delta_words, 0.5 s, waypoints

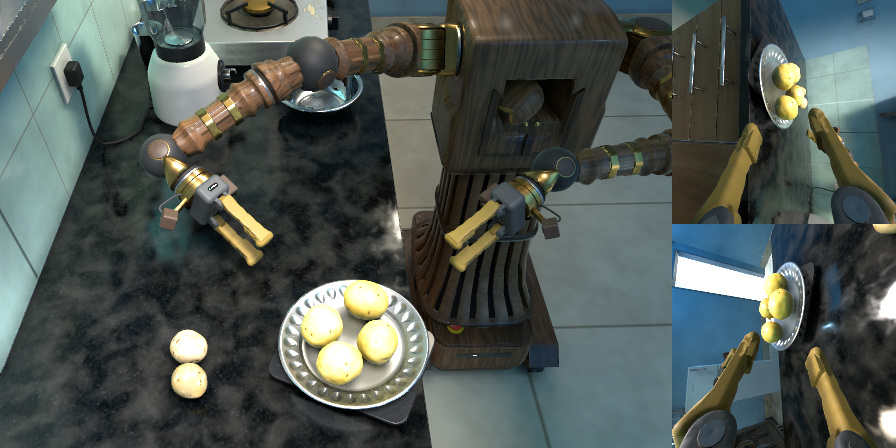R -126 719 640, 72 41 -55, -31 91 27, 59. L 196 719 632, -77 32 -55, -25 -95 -20, 60. Camera 825, 0 72 69, 100 0 0

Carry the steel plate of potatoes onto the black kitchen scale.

done
